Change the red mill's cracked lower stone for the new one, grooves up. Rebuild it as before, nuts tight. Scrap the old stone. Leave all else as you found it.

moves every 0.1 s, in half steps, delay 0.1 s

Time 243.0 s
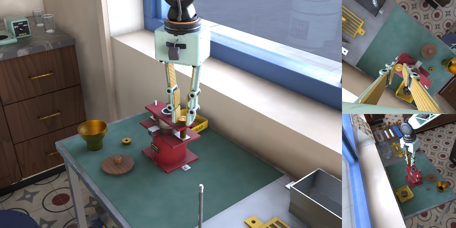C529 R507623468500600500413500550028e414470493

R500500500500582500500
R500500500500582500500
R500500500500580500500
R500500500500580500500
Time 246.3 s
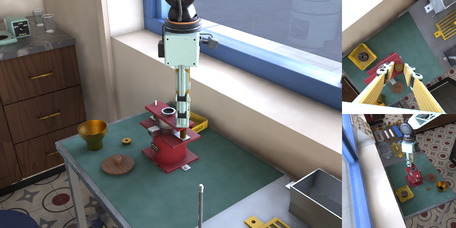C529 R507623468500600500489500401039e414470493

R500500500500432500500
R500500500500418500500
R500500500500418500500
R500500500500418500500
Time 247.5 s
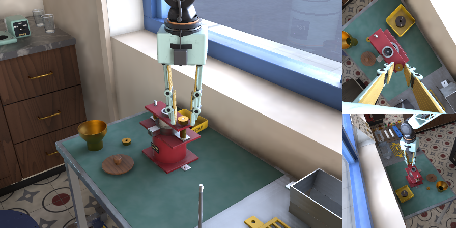C529 R507623468500600500600500493039e414470493

R500500500500418500500
R500498500500418500500
R500500500500420500500
R500502500500420500500
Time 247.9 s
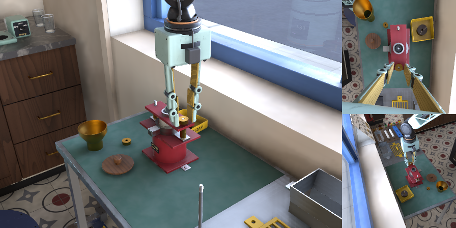C529 R507623469500600500586500551039e414470493

R500500500500418500500
R500498500500420500500
R500500500500420500500
R500500500500420500500
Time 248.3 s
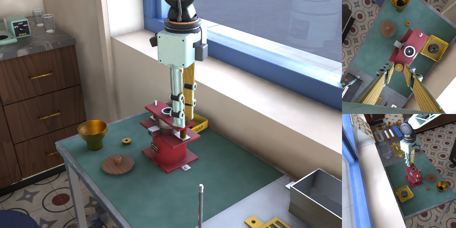C529 R507623468500600500542500591039e414470493

R500500500500418500500
R500500500500418500500
R500500500500420500500
R500500500500420500500
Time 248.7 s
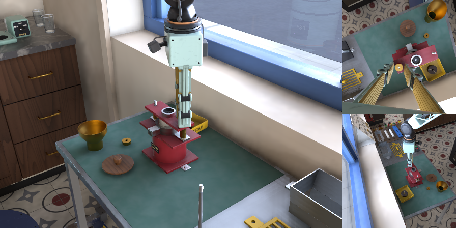C529 R507623468500600500483500598039e414470493

R500500500500420500500
R500500500500418500500
R500500500500418500500
R500500500500418500500
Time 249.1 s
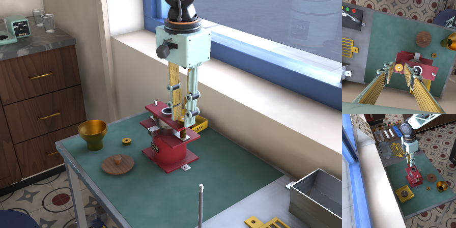C529 R507623468500600500430500571039e414470493

R500500500500420500500
R500500500500428500461
R500500500500452500500
R500500500500488500500
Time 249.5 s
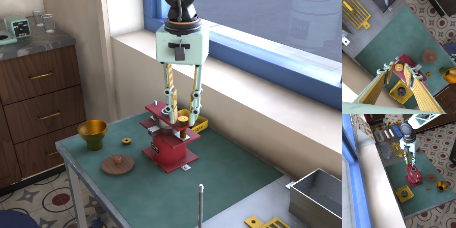C529 R507623468500600500402500521039e414470493

R500500500500534500500
R500500500500566500500
R500500500500580500500
R500500500500582500500
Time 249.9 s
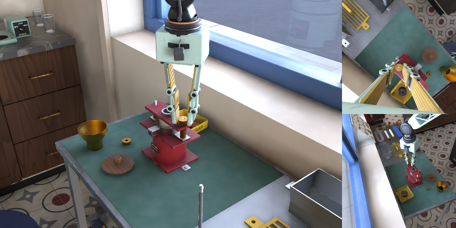C529 R507623468500600500407500536029e414470493

R500500500500582500500
R500500500500582500500
R500500500500582500500
R500500500500580500500
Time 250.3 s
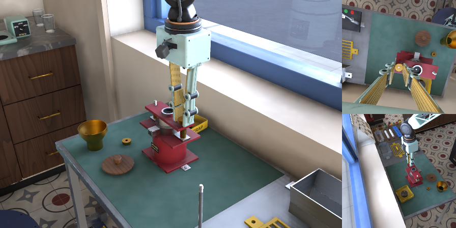C529 R507623468500600500445500583028e414470493

R500500500500580500500
R500500500500582500500
R500500500500582500500
R500500500500580500500
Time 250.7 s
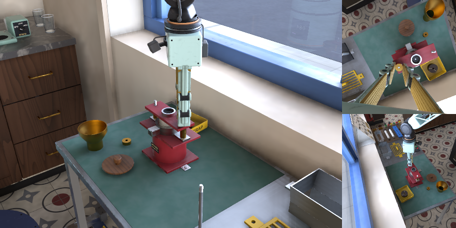C529 R507623468500600500502500600028e414470493

R500500500500580500500
R500500500500582500500
R500500500500582500500
R500500500500580500500
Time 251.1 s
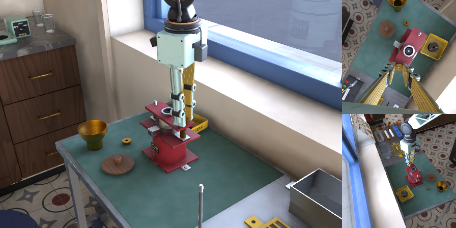C529 R507623468500600500558500581028e414470493

R500500500500580500500
R500500500500582500500
R500500500500582500500
R500500500500580500500
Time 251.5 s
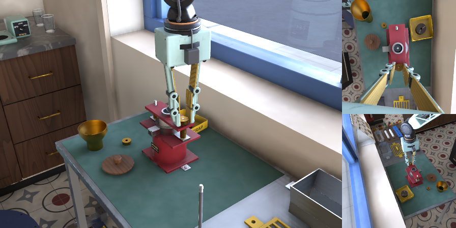C529 R507623468500600500594500534029e414470493

R500500500500580500500
R500500500500582500500
R500500500500582500500
R500500500500580500500
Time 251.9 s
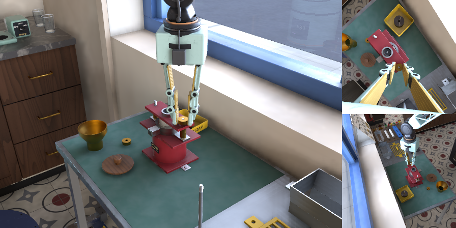C529 R507623468500600500597500474029e414470493

R500500500500580500500
R500500500500582500500
R500500500500582500500
R500500500500580500500
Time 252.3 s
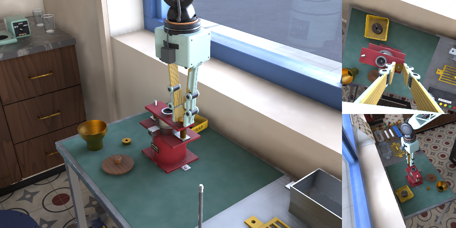C529 R507623468500600500565500424029e414470493

R500500500500580500500
R500500500500582500500
R500500500500570500510
R500500500500542500500
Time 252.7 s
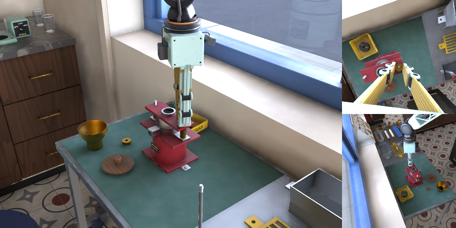C529 R507623468500600500510500400029e414470493

R500500500500518500500
hold
hold
hold
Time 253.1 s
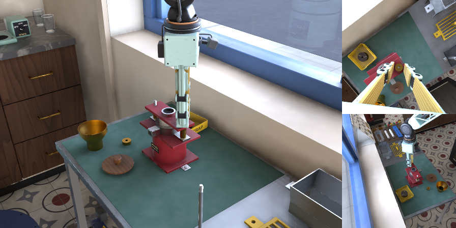C529 R507623468500600499490499401039e414470493

hold
R500500500500466500500
R500500500500434500500
R500500500500420500500
R500500500502418501500
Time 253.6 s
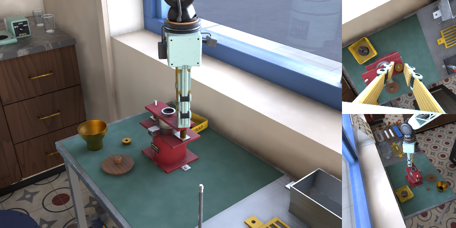C529 R507623468500600499513499401039e414470493

R500500500502418501500
R500500500500418500500
R500500500500420500500
R500500500500420500500
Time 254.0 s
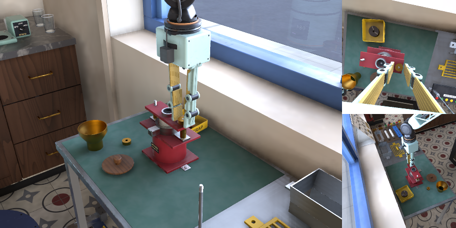C529 R507624468500600500568500427039e414470493

R501500498500420500500
R500500500500418500500
R500500500500418500500
R500500500500418500500
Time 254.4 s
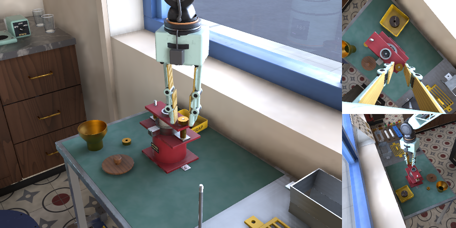C529 R507623468500600500598500478039e414470493

R500500500500420500500
R500500500500420500500
R500500500500420500500
R500500500500420500500
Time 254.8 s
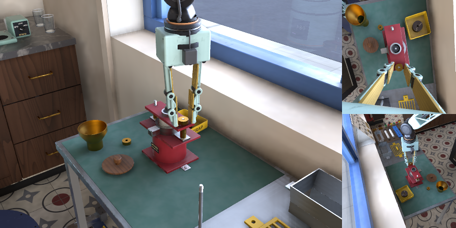C529 R507624468500600500593500537039e414470493

R500500500500418500500
R500500500500418500500
R500500500500418500500
R500500500500420500500
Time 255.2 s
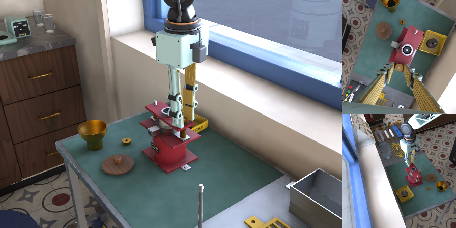C529 R507624468500600500555500584039e414470493

R500500500500420500500
R500500500500420500500
R500500500500420500500
R500500500500418500500
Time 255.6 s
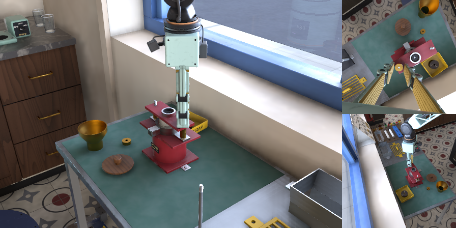C529 R507623468500600500498500600039e414470493

R500498500500418500500
R500500500500420500500
R500502500500420500500
R500500500500418500500
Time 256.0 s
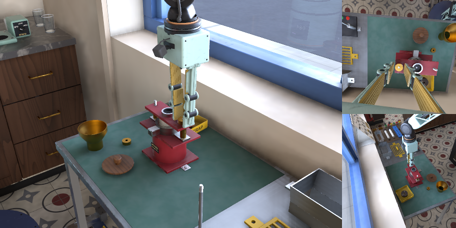C529 R507623468500600500441500581039e414470493

R500500500498418499500
R500500500498420499500
R500500500500420500500
R500500500500418500500
